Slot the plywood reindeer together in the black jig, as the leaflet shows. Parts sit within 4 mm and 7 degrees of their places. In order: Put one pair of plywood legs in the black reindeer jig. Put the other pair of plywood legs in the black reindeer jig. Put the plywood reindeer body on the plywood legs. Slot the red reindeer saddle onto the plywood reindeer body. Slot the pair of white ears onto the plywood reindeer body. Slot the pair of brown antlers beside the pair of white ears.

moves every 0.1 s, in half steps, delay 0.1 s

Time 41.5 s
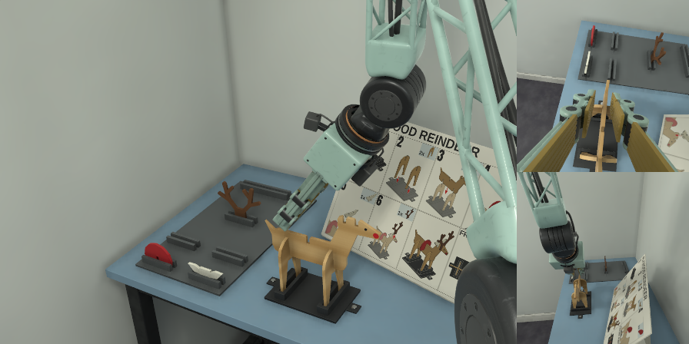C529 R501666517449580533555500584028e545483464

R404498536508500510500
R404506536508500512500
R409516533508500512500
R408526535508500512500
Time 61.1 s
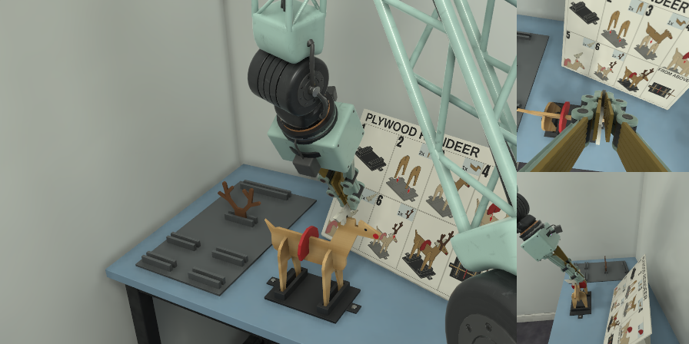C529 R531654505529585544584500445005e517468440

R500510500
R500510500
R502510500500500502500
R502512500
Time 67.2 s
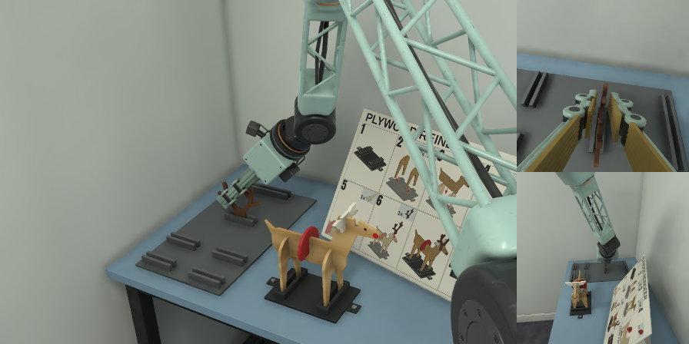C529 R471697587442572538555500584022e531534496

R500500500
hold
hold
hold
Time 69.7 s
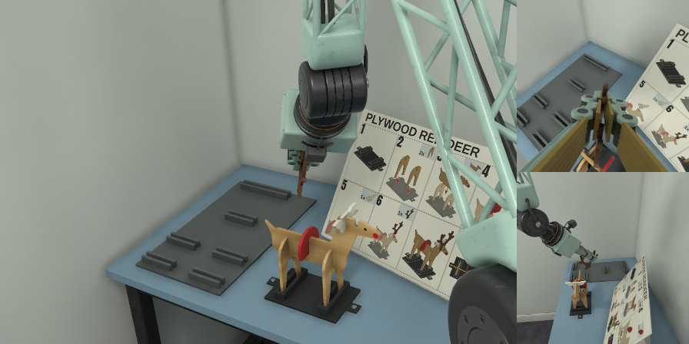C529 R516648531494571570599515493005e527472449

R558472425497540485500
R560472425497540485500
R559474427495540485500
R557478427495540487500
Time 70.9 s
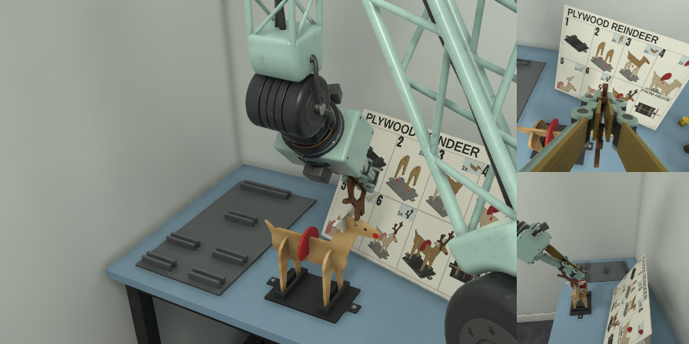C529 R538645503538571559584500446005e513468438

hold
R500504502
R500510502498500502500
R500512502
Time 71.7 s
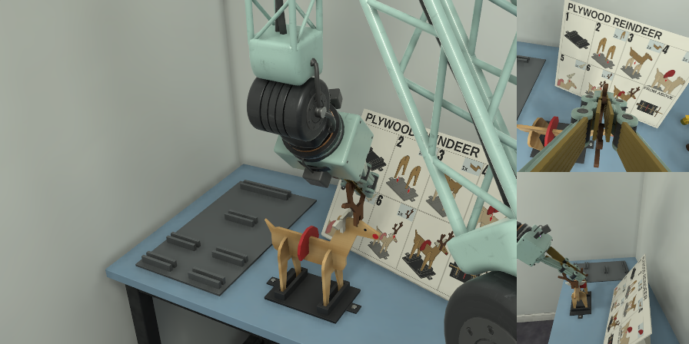C529 R538647503538572558584500446005e512470440

R497512503
R498512502
R498510502
R498512502
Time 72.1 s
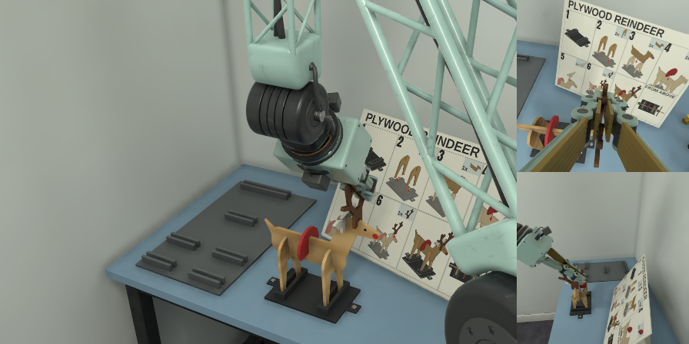C529 R537650504538572558584500446005e511472442

R500512500
R502510498
R502510498502502502500
R502512498503502505500
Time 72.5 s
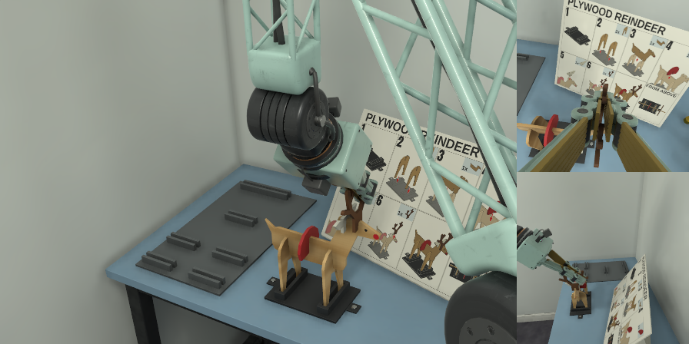C529 R537651503538572558584501445005e510473444

R502514498
R504514499502500502500
R505512497502500502500
R502508498
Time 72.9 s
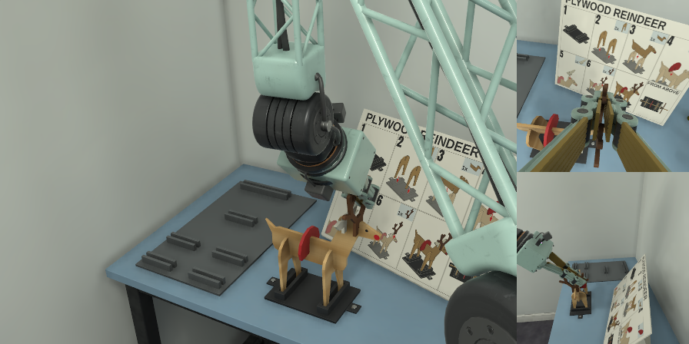C529 R538653503536572559584503445005e510475446

hold
hold
R498502502
R496498501498500498500
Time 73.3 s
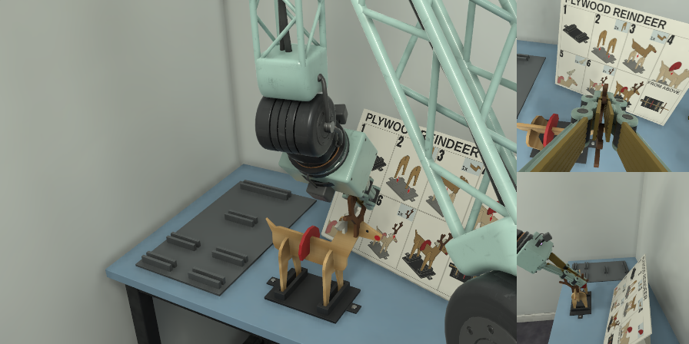C529 R538654503536572559584503445005e511475446

R498498502
R500498500498500500514
R500500500500500500500
hold
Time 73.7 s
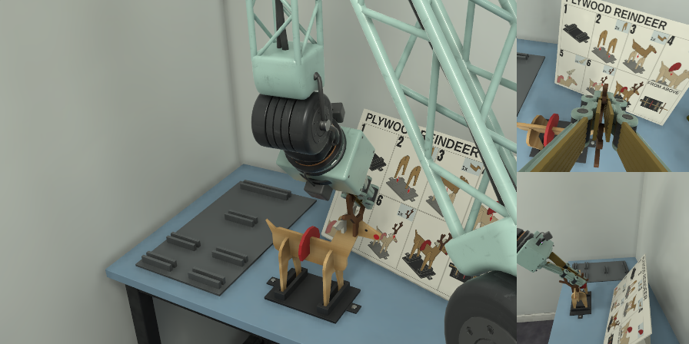C529 R538653503537572559584502445007e510475445

hold
hold
hold
hold
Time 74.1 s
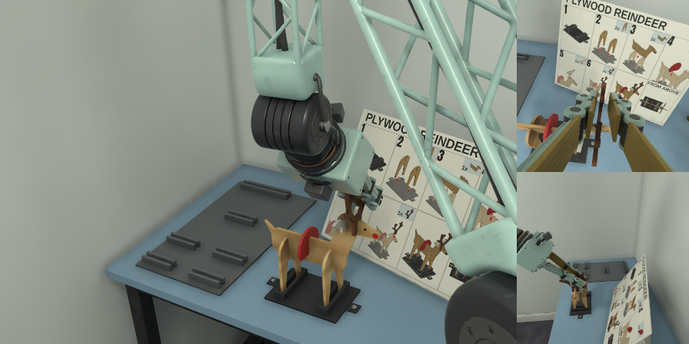C529 R538653503537572559584502445020e510475446

hold
R495482493500500500540
R489464483500500500540
R484448472500500500540
R482444471500502500540
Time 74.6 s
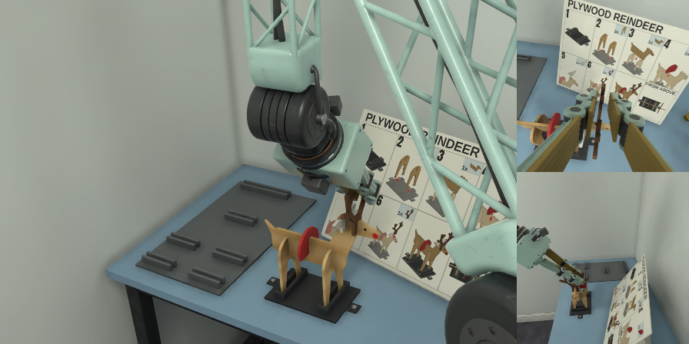C529 R536648501537572559584502445024e510471441

R480436469500502500540
R479432467498500500540
R478426462498500500540
R476424462500500500527
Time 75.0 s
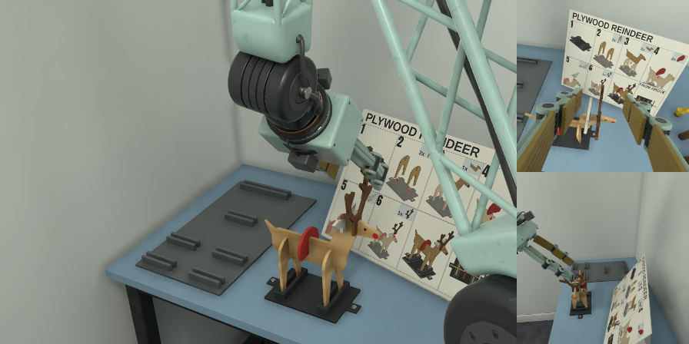C529 R531632492537572559584502445088e514456418

R478434469
R486454479
R494480490
R498494498
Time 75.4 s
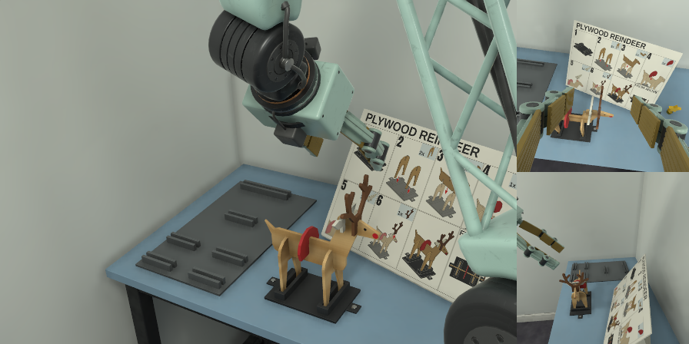C529 R528621487536572559584502445100e518449404

hold
hold
hold
hold
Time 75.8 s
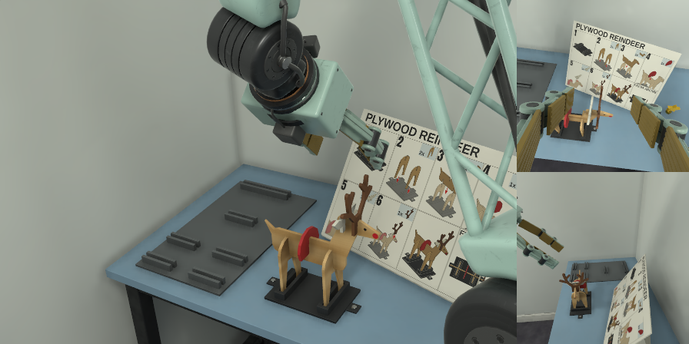C529 R528621487537572559584502445100e518449404

hold
hold
hold
hold
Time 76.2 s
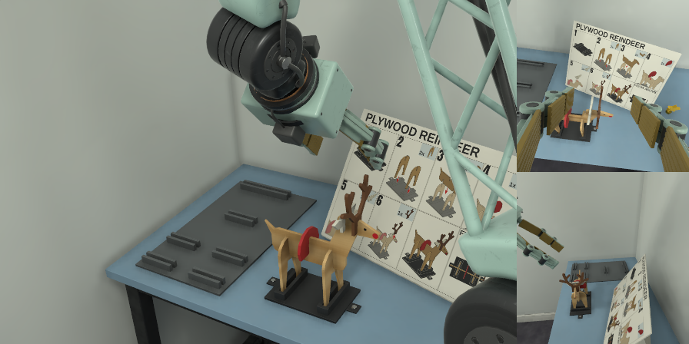C529 R527621487537572559584502445100e518449404

hold
hold
hold
hold
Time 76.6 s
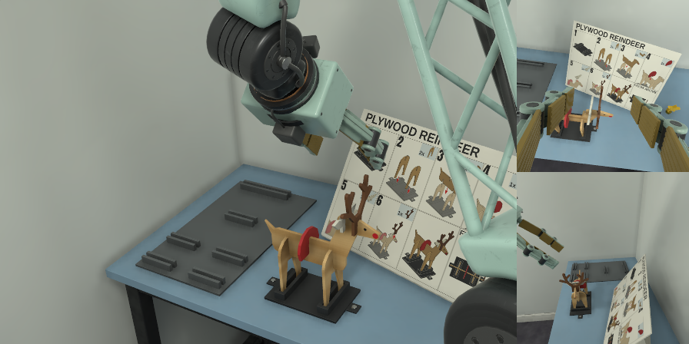C529 R527621487537572559584502445100e518449404

done
